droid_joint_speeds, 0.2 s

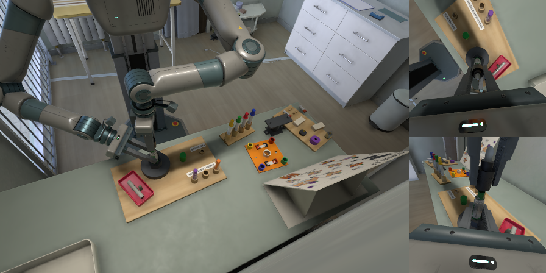R joints 13 43 -50 112 -130 21 -15, 522 -67 94, 50 76 -41, 84 -55 0, 25. L joints 74 8 -89 98 -106 91 161, 520 -72 186, 1 0 -100, 95 -33 1, 31. Torso joints 811. Base. Camera 992 -122 847, -53 29 -80, 39 92 8

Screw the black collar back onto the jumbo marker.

[0.00, 0.00, 0.00, 0.00, 0.00, 0.00, 0.00, 1.00, -0.01, 0.00, -0.01, 0.00, -0.02, -0.01, 0.01, 1.00, 0.000, 0.000, 0.000, 0.00]
